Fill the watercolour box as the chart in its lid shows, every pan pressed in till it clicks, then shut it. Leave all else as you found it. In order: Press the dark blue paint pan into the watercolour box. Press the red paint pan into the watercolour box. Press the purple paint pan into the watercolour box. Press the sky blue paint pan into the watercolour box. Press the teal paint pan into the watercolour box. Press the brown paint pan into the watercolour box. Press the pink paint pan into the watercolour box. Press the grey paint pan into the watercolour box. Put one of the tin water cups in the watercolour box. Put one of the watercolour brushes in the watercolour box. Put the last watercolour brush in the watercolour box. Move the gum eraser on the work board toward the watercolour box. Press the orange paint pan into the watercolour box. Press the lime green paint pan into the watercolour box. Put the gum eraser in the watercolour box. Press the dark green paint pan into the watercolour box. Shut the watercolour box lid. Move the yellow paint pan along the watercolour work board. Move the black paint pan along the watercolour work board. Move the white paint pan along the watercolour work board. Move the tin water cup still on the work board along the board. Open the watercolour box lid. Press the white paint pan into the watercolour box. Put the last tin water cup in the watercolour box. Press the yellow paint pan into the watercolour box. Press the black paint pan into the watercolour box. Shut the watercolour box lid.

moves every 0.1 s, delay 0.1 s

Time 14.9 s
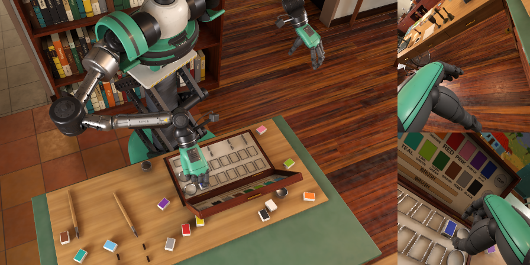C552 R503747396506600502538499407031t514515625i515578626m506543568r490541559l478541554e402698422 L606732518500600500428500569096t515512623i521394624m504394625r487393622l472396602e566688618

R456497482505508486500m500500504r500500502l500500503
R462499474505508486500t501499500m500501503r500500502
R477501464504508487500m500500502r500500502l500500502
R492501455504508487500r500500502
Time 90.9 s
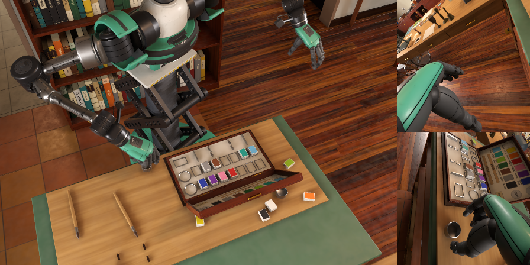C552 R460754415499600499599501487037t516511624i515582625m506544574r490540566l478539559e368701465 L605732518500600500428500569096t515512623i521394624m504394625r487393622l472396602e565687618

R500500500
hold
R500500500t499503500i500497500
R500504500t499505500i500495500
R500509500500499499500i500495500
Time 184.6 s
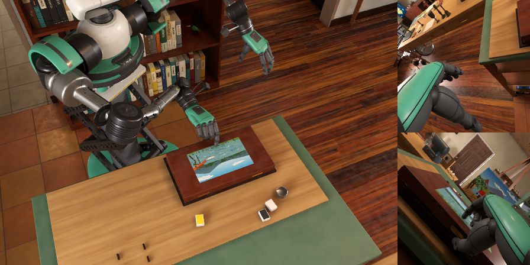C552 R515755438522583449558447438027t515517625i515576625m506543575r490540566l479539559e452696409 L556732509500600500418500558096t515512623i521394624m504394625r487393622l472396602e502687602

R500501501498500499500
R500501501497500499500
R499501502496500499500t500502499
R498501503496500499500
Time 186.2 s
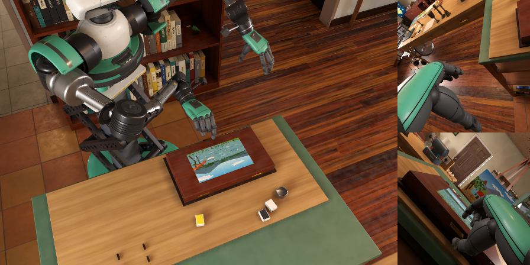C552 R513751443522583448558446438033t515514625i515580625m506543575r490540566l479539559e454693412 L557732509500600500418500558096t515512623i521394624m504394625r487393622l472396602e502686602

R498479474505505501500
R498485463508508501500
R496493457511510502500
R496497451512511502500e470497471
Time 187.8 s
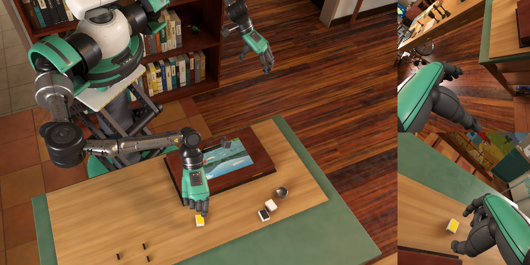C552 R506749369500600499515499401035t515512625i515581625m506543575r490540566l479539559e418689384 L556732509500600500418500558096t515512623i521394624m504394625r487393622l472396602e502686602

R499520490501501500500
R500512498
hold
hold
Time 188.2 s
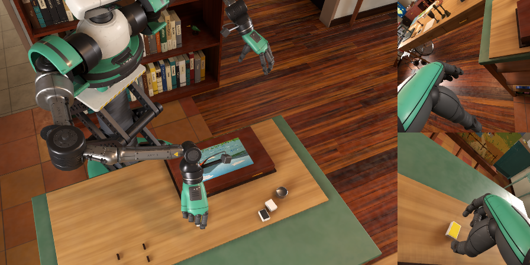C552 R506754366500600500514500401035t515512625i515581625m506543575r490540566l479539559e418692384 L557732509500600500418500558096t515512623i521394624m504394625r487393622l472396602e502686602

hold
hold
hold
R500505501500501500500t501507500i500495500
R499510501
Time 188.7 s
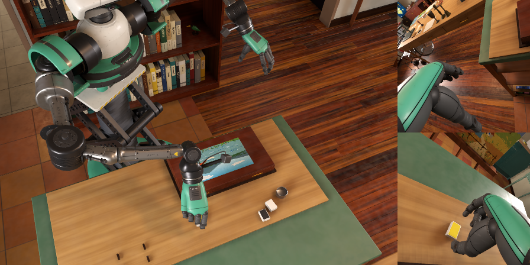C552 R506755367500600500514500401034t515513625i515581625m506543575r490540566l479539559e418692385 L556732509500600500418500558096t515512623i521394624m504394625r487393622l472396602e502686602

R499514501501501499500t500506500i500495500
R499513500t500504500i500495500
R500510500t500504500
R500507500t500504500i500496500
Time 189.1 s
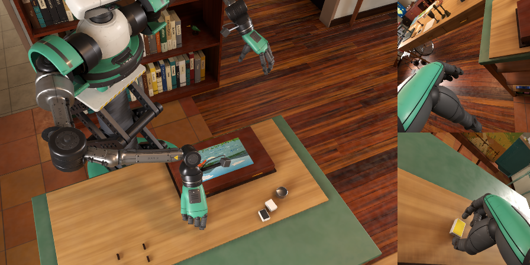C552 R506760367501600501513501401024t515520625i515574625m506543575r490540566l479539559e418695385 L556732509500600500418500558096t515512623i521394624m504394625r487393622l472396602e502686602

Rt500504500i500496501
Rt500504500
Rt500505500i500495500
R500498500t500505500i500493500
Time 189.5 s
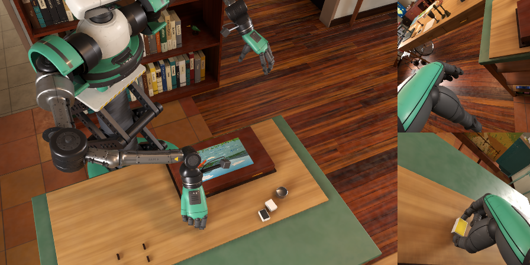C552 R506761367501600501513501401018t515524625i515571626m506543575r490540566l479539559e418695385 L556732509500600500418500558096t515512623i521394624m504394625r487393622l472396602e502686602

R500491500t500503499i500494499
R499481501t500508498i501490498m500500498r500500498l500500499
R493469504t501514496i502485496m500500497r500500497l501500497e492485496
R486463509500498500500t501516496m500500497e484482494
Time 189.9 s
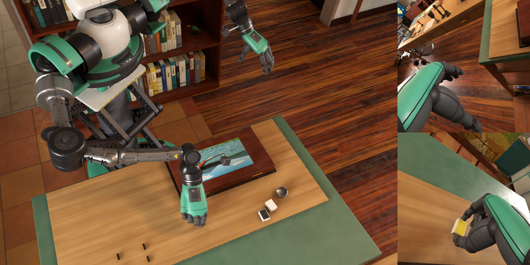C552 R505754367501600500513500401017t515524625i515568626m507543573r490540564l479539558e416692384 L557732509500600500418500558096t515512623i521394624m504394625r487393622l472396602e502686602

R474472517500493501500t501517496i502485496m500500497r500500497e469486491
R463486524500487501500i502484496m500500497r500500497l500500498e458493491
R457499527500485501500m500500497l500500498e453499493
R458505526501486500500t501516496m500500497r500500497l500500498e453501496
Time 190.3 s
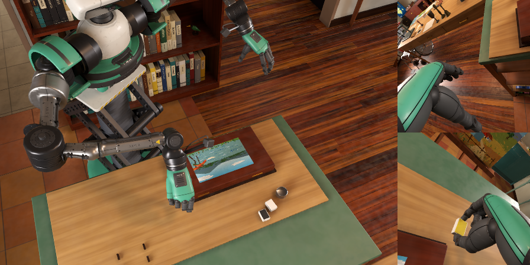C552 R491746376501600499528499404016t515525624i515568626m507544569r490540561l479539555e401688381 L557732509500600500418500558096t515512623i521394624m504394625r487393622l472396602e502686602

R464520523501489500500m500500497r500500497l500501498e463506499
R473530518501493501500
R485531511501496501500m500500497r500501498l500501498
R494525504
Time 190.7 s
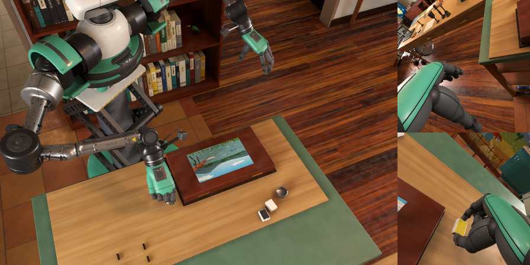C552 R480757384500600500539500408016t515525624i515568626m507544566r491540558l479540553e389691380 L556732509500600500418500558096t515512623i521394624m504394625r487393622l472396602e502687602

R498516501
R499509501m500501498r499501499l500501499
R500503500
hold
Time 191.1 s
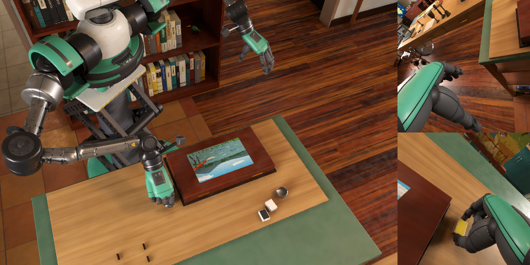C552 R479761384500600501539500408017t515525624i515568626m507544563r490542557l478541552e390693381 L556732509500600500418500558096t515512623i521394624m504394625r487393622l472396602e502687602

R500500500m500501499r500501499
hold
Rt501512497i501488497
Rt500504499i500496499
R500499500t500499500i500501500m500499501r500499500
R500498500t500499500i501501500
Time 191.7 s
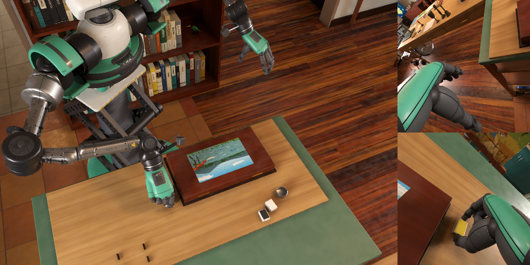C552 R479761384500600501539501408018t515524624i515569626m507545563r490542556l478542551e390693381 L556732509500600500418500558096t515512623i521394624m504394625r487393622l472396602e502687602

Rt500498500i501502500
R500498500t500498500i500502500
R500497500t500495500i500506500m500500501r500500502l500499501
R500489500t500493500i500507500m500499505r500499504l500499504
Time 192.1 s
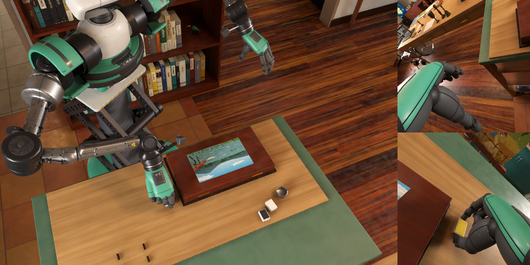C552 R479761384500600501539501408021t515522624i515572626m507544563r490541556l478542551e389693381 L556732509500600500418500558096t515512623i521394624m504394625r487393622l472396602e502687602

R499479502t500495500m500499507r500499503l500499503
R496469509500499500500m500499507r500499506l501499506
R492466518499497500500i500500499m500500506e492487500
R491475522499496500500r500500504l501499504
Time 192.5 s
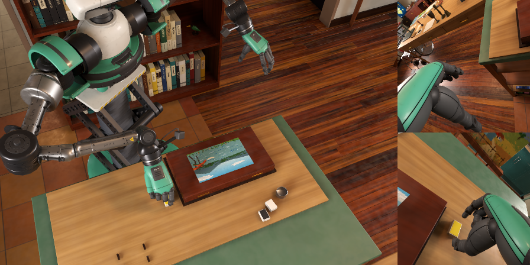C552 R478751386501600500540500408029t515516624i515578626m507543571r490540562l478540556e387689381 L556732509500600500418500558096t515512623i521394624m504394625r487393622l472396602e502687602

R491489521500497501500r500500502
R495498513500498501500r500500502
R498500505
hold
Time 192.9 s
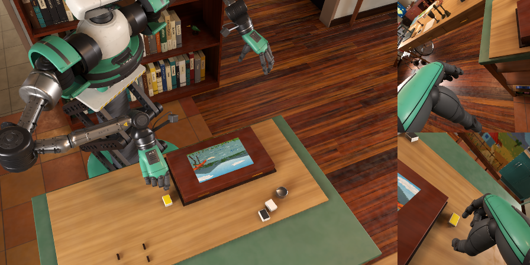C552 R475747393500600499544499410029t515516624i515577625m507543574r490540565l479539559e386688381 L556732509500600500418500558096t515512623i521394624m504394625r487393622l472396602e502687602

hold
B501501500
B505508500
B512520500
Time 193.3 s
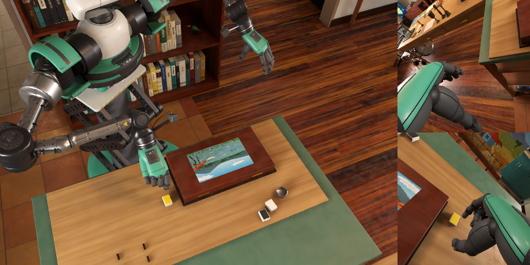C552 R476747393500600500544499410029t515516624i515577625m507543574r490540566l479539559e388688381 L557731509500600500418500558096t515512623i521394624m504394625r487393622l472396602e503687603

B520533500
B526542500
B528546499
B527544499
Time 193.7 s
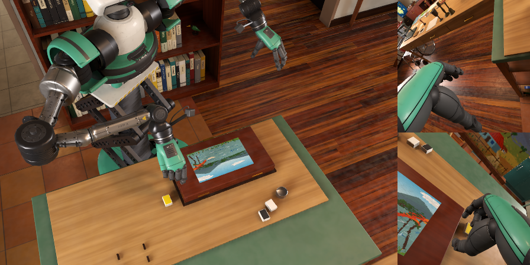C552 R494747401500600499544500410029t515516624i515577625m507543574r490540566l479539559e405688389 L576732517499600500418500558096t515512623i521394624m504394625r487393622l472396602e521687610

B523537500
B517527500
B508513500
hold
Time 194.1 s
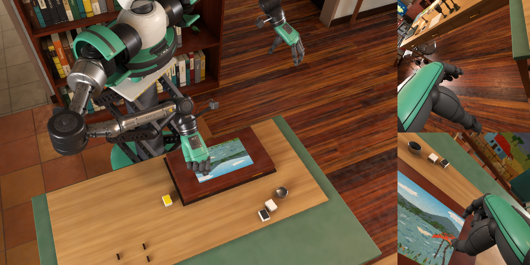C552 R507747407499600499544500410029t515516624i515577625m507543574r490540566l479539559e417688394 L589733522499600499419500558096t515512623i521394624m504394625r487393622l472396602e534687615

hold
hold
hold
hold
